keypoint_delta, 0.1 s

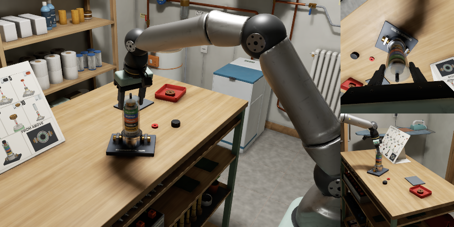R -116 482 997, -14 97 22, -83 0 -55, 60. Camera 651, 1 46 89, 100 -3 0

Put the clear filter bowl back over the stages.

R501501499510501508487499492
